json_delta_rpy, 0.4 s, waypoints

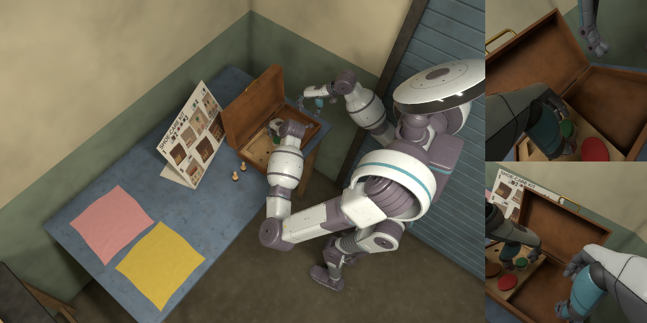R 471 -258 165, 1 15 -99, 100 -1 0, 56, tips 21 20 153, 30 96 155, 6 96 154. L 538 -98 72, 0 0 -100, -89 45 0, 50, tips 21 -23 153, 30 -93 155, 5 -93 155. Base. Camera 103 888 1608, 28 -44 -85, -84 -54 0

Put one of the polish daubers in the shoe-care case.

{"right": {"position": {"x": -0.4, "y": 0.3, "z": 1.0}, "rotation": {"roll": 0.3, "pitch": 0.0, "yaw": 0.2}, "grip": 0.46, "thumb": {"thumb_x": -0.1, "thumb_y": 0.0, "thumb_z": 0.0}, "index": {"index_x": -0.1, "index_y": 0.2, "index_z": 0.0}, "middle": {"middle_x": 0.2, "middle_y": 0.8, "middle_z": 0.2}}, "left": {"position": {"x": 19.9, "y": 24.6, "z": 40.0}, "rotation": {"roll": -0.1, "pitch": 0.3, "yaw": 8.2}, "thumb": {"thumb_x": 0.0, "thumb_y": -0.2, "thumb_z": 0.0}, "index": {"index_x": 0.0, "index_y": -0.1, "index_z": 0.0}, "middle": {"middle_x": 0.0, "middle_y": -0.1, "middle_z": 0.0}}, "base": {"forward": -0.1, "left": -0.4, "turn_left": 0.0}}
